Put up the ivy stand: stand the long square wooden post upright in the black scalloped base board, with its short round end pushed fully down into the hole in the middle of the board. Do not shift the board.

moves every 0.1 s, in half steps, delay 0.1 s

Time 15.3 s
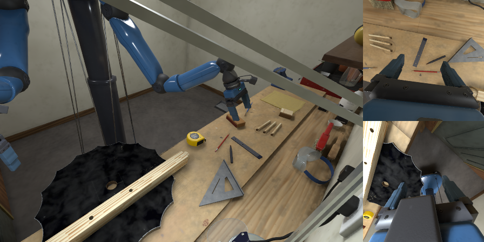C536 R374608335500600500400500501094e349574407 L574609419545587480434517427094e481594455

hold
L491502495500504500500
L479506485501508503500
L460510470503514507500
L444514458504520509500
R497498501 L432518446503526511500
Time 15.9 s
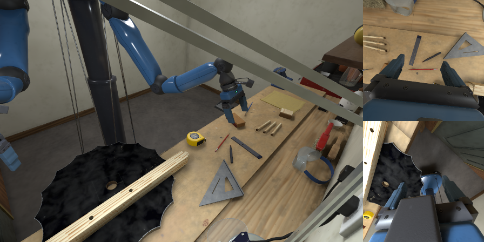C536 R375608335500600500400500501094e349574407 L568611414540589477427516433094e479595455

L422520440503532511500
L416520438503534511500
R500500500 L415518440503536511500
L416520441501536510500
L418518442501536510500
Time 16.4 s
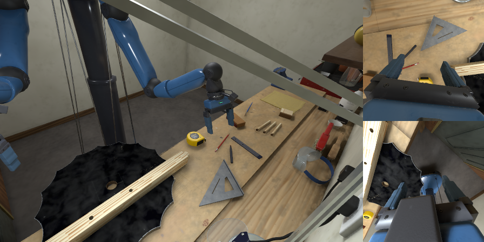C536 R374608335500600500400500501094e349574407 L546616397523593470409509460094e472598451

L417518444501536510500
L419518445499536509500
L419516445500536507500
L419516448500536507500
L419516448497536508500
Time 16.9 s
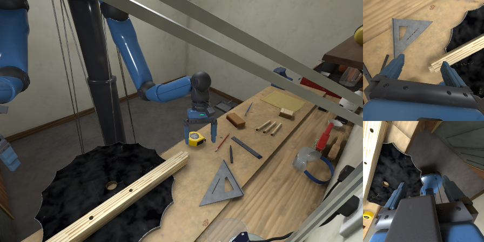C536 R374608335500600500400500501094e349574407 L523621381505594466400502493094e465600448

L419516448496536507500
L421516449497536505500
L421516449497536505500
L418516449494536506500
L417516448492536505500
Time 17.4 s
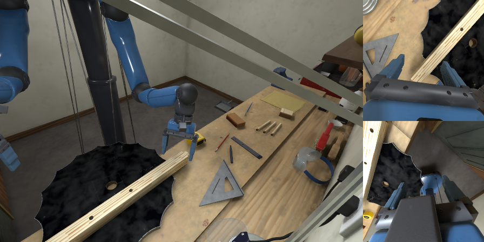C536 R374608335500600500400500501094e349574407 L500626366487593465404497528094e459601443

L417516448492534505500
L418514447492534505500
L419514448491534504500
L422514452491532504500
L432512458491526504500
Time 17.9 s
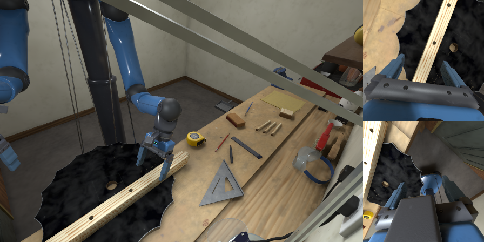C536 R374608335500600500400500501094e349574407 L477631352472589465419497558094e454600438

L445510464492520502500
L460506473494514501500
L471504482494510501500
L483502489497506501500
hold
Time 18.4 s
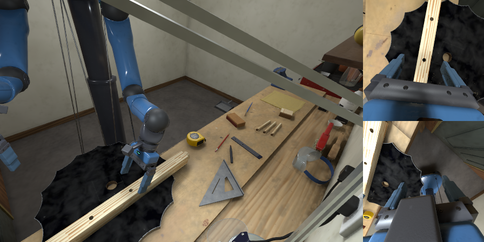C536 R374608335500600500400500501094e349574407 L465634343465587465430500571094e451599434

hold
hold
hold
L493508496
L485520491
L477534484500502500500
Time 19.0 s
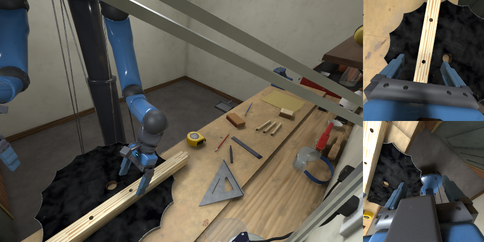C536 R374607335500600500400500501094e349574407 L463636342465587465429500571094e451599434

L470544479
L468550476
L470550477
L477544481
L483536485
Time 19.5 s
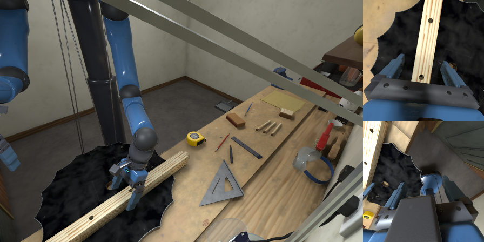C536 R374608335500600500400500501094e349574407 L456648336464587466430500572094e449598431

L488526488
L493516493
L497508498
hold
hold
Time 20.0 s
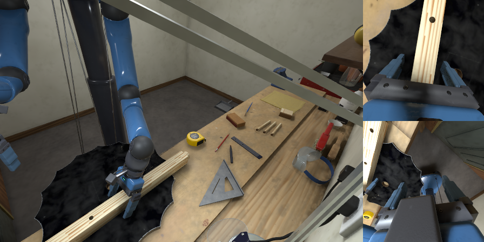C536 R374608335500600500400500501094e349574407 L454653334465587466430500572094e448597429

L499498502499500502460
L499498502499500502460
L500500500500500500460
L500500500
L500500500500500500460
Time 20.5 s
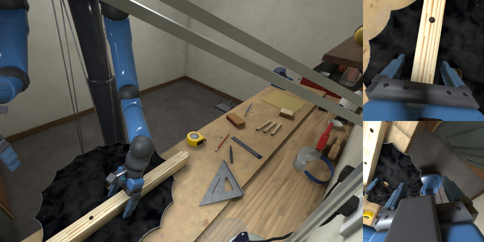C536 R374608335500600500400500501094e349574407 L454653334464587465430500572084e448598430

L499500502500500500460
L499498502500500500460
L500498500500500500460
L500498500500500500490
L500498500500500500490
L500498500500500500490
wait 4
L500486500
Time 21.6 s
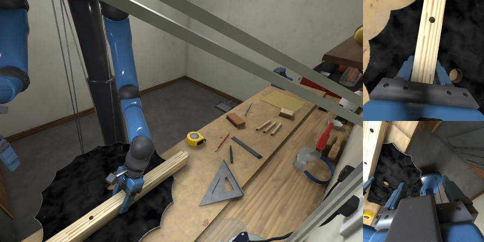C536 R374608335500600500400500501094e349574407 L454654334464587465430500572050e448598430

L500470500
L499452502496502502500
L497434505492502505500
L496418507489502507500
L494408510485504509500
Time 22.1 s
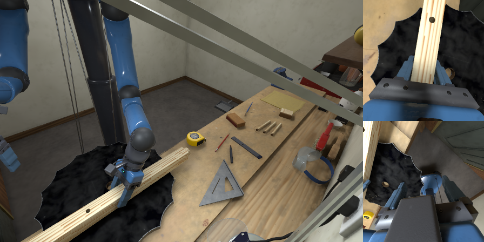C536 R374608335500600500400500501094e349574406 L453642334462584462431501572050e448598431

L491402515480504513500
L487398520478504517500
L484396526477506519500
L481398531475508517500
L481400535472508518500
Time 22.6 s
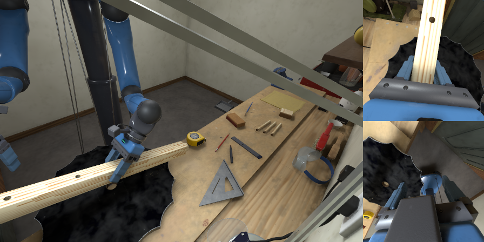C536 R374608335500600500400500501094e349574406 L449613340447566447434507575050e448602439

L479404538471506520500
L478408540474506519500
L478410540474508519500
L478414543471508520500
L480420544471506520500
